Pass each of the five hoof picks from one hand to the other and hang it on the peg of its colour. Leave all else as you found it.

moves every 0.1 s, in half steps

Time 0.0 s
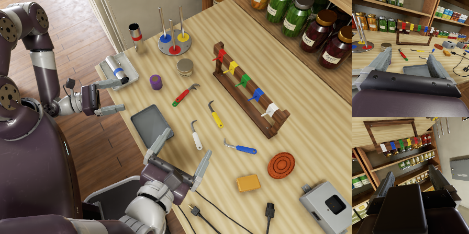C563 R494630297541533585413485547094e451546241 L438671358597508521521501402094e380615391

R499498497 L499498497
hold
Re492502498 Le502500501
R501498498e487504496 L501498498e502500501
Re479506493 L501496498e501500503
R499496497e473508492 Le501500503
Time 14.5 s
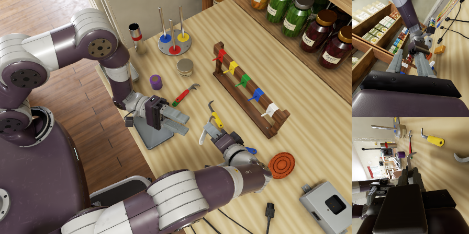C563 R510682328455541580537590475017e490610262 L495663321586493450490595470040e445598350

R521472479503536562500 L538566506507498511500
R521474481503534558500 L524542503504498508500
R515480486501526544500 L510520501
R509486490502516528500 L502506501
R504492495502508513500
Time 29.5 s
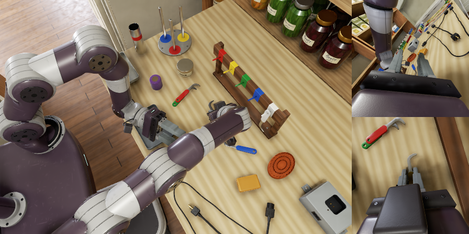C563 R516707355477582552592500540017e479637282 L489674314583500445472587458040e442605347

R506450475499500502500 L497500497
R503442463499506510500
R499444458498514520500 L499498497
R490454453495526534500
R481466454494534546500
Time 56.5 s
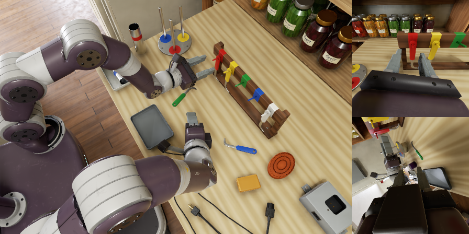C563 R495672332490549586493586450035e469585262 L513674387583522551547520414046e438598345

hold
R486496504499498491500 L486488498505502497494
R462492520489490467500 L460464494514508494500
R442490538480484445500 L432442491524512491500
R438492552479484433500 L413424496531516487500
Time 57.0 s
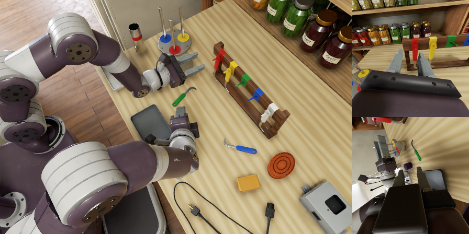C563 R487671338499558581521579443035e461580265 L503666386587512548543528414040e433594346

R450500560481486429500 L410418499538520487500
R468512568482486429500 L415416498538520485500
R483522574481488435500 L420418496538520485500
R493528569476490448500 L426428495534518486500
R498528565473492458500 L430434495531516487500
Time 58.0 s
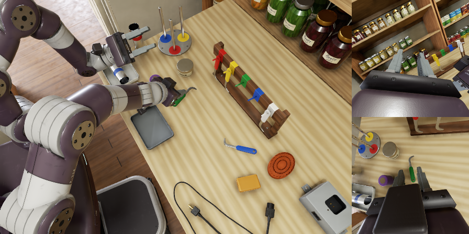C563 R486683368540575553572510431035e443589291 L469634385595477520530563428040e404582356

R501596549461490496500e506606567
R495600542e510602556
R492580531e509580538 L498496499
R501536509e508538515
R505504497e505508504
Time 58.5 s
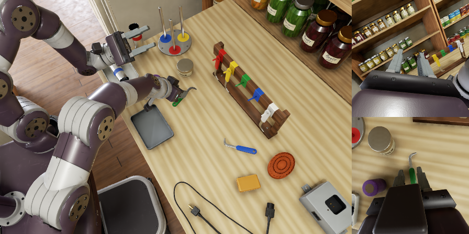C563 R486699375538582542575500434035e444607301 L469634385595476519530563428040e403582356

R504500495e504504501
Re502504501
Re502504501
Re500500500 L499498497
Re500500500
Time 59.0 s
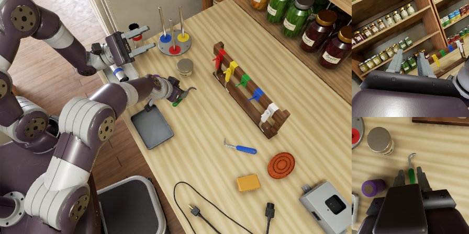C563 R486699375538582543575500434035e445607301 L469634385595476519530563428040e403582356

Re500502500
Re500502500
Re500502500
Re500500500
Re500500500
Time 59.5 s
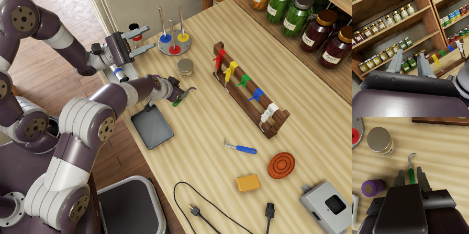C563 R487699375538582542575500434035e445607301 L469634385595476519530563428040e403582356

Re500500500
Re500502500
hold
hold
hold
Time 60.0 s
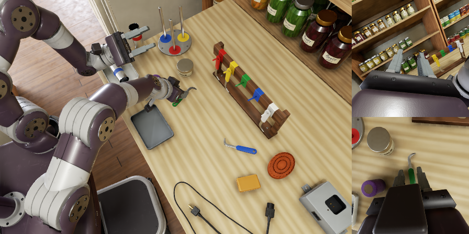C563 R487699375538582542575500434035e445607301 L469634385595476519530563428040e403582356

hold
R500504500
R503512503
R506520506
R508526509
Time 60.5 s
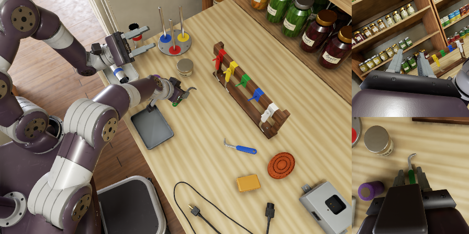C563 R488703376538582542575500434035e445610302 L469634385595476519530563428040e403582356

R506526506
R505522504
R504514501
R501508498
R500504500
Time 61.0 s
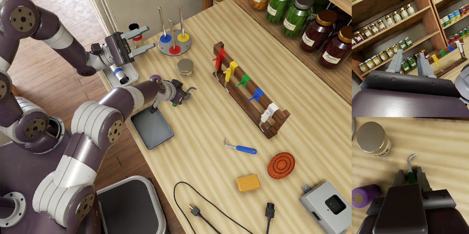C563 R489707377538582543575500434035e446615303 L469634385595476519530563429040e403582356

hold
hold
R501504498500498500465
hold
hold
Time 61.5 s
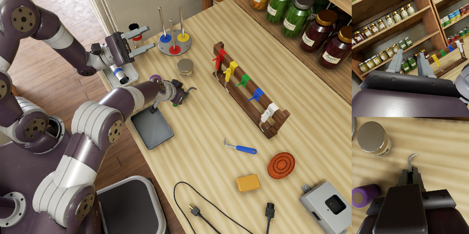C563 R489707377538582543575500434017e447615303 L469634385595476519530563429040e403582356

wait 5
L501498496
hold
hold
hold
R499498497
R495488494
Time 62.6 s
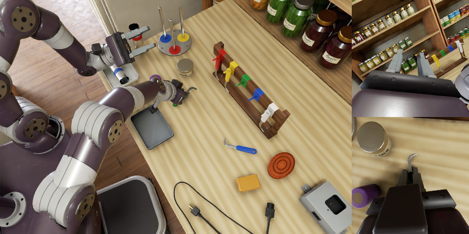C563 R489707377538582543575500434017e447615303 L469634385595476519530563428040e403582356

R490470486
R484450478501502498500
R485438468497508495500
R492434458495514490500
R509436451499522483500
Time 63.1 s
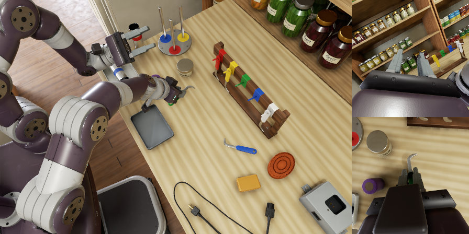C563 R487693370545580539571495429017e443603299 L469634385595476519530563428040e403582356

R524440445505530477500
R535440444520534477500
R540442448536530480500
R538450451548524488500
R533458456558516497500 L499500496
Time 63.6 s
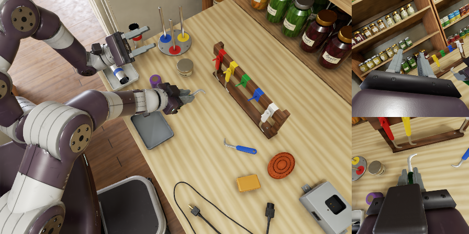C563 R496679357566560545550509414017e440593290 L469634385595476519530563428040e403582356

R527466460561510507500 L503504490502504501500
R521474467563504514500 L508510482504508501500
R518482470560500521500 L518526462510520503500
R515488473559494527500 L529542442513530504500
R515492473554490534500 L538554426517540505500
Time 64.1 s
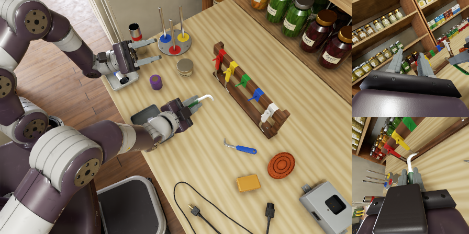C563 R501674349558539572542561433017e446593278 L474641376597478501516569430040e407587359

R513494473550488541500 L542564415521548507500
R511498472542484547500 L541570410523550507500
R510502474536482553500 L541570410523550507500
R508506473526482557500 L541570410522550509500
R508506473521480559500 L539570411522550509500
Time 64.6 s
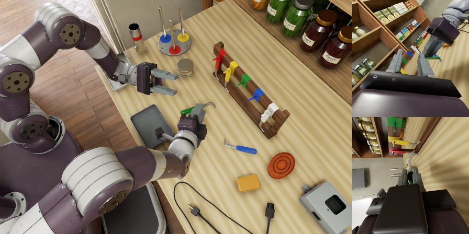C563 R504675342529533590512592462017e459596269 L486660353588488454482582445040e419600363

R508506473515480559500 L535568417521548507500
R508506475510480560500 L530562424519544506500
R508508475505478556500 L523548440515534507500
R508508475501480551500 L515530461511522506500
R505506478500484540500 L507514479508512502500
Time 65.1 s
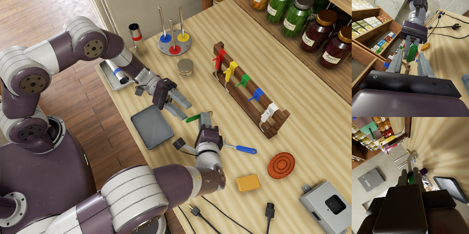C563 R506678336495534594470589466017e473601262 L493673337570500429464586464040e431610361

R502502486500490525500
R500500494500494513500
hold
hold
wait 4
L496500499
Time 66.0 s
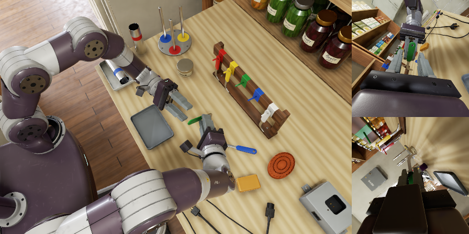C563 R506678335488533594464586465017e477603261 L493673337569500428464587466040e431610361

hold
hold
hold
L504500495
L511502491498500499500
L521504486
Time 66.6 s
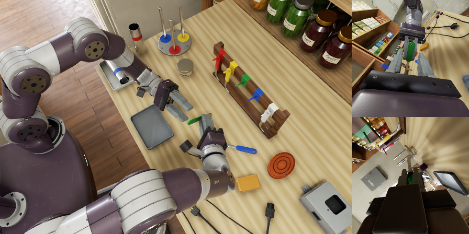C563 R506678335488533594464586465017e477603261 L494674337569500428464587465040e432611361

L527506481499498497500
L524504478499498497500
L519502479
L513498485
L507498490
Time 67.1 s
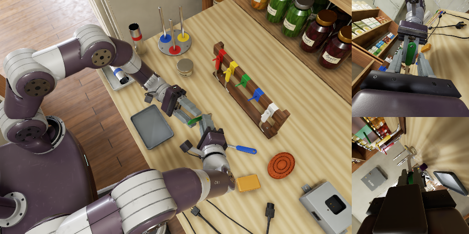C563 R506678335488533594464586465017e477603261 L500675332570498428465587464040e436613357

hold
L501498498500500500460
hold
hold
hold
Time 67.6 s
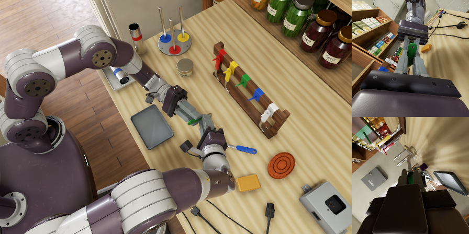C563 R506678335488533593464586465017e477603261 L501675332570498428465587464018e437613357

R498498499500500500518
hold
hold
R499498497
R499496496
R500494487 L498498499500498500500
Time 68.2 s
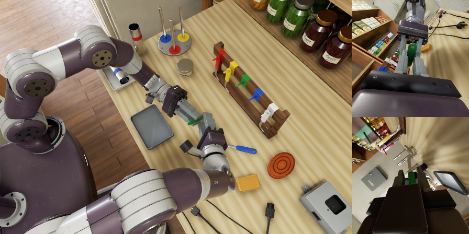C563 R506678335488534593464586464035e477603261 L501675332570498428465586464018e437613357

R503490476501502498500 L500498500498496499500
R513482458504504493500 L505496504491488503500
R526476443509506486500 L512494508483480507500
R543474438514510477500 L519492512474468509500
R552476443517512474500 L524492516467458511500
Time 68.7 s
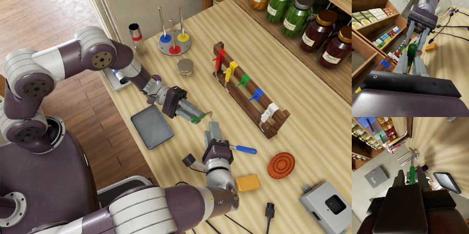C563 R512673323496529596471591471035e477600253 L504674334580494440468580449018e437613355

R540484460513510479500 L527492521462454513500
R524490478509506486500 L526494523460452515500
R509494492 L525494527460452515500
R501496498501502498500 L523494526462450513500
R498498499 L522494524462450513500
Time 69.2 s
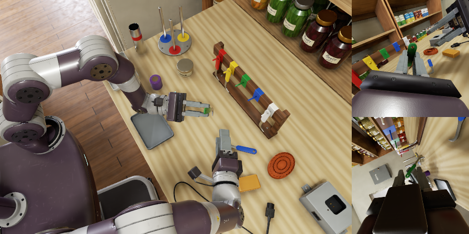C563 R518671318504522597481596479035e479601249 L511673340598491482489552415018e441611344

L522496524460450515500
L522498524460452515500
L519498525462452515500
L517498524462450515500
L516498524462450515500
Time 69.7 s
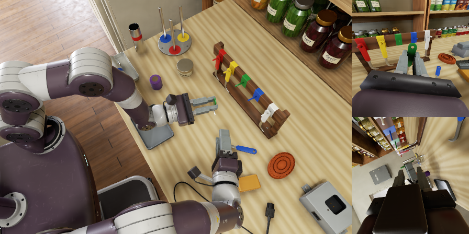C563 R518671318504522597481596479035e479601249 L517673347596506526525520405018e443603328

L518502522464454514500
L521504521469462511500
L525508520477474507500
L529510520486486504500
L526508517495494503500
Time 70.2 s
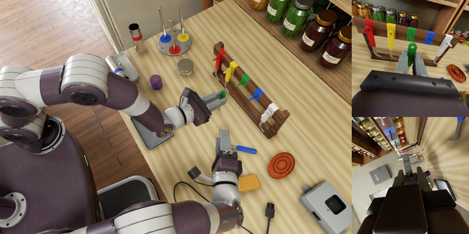C563 R518671317505522597481596479035e479601249 L524675353584523550551501414018e444600322

L517504512
hold
L500498500
L498498499
hold
hold
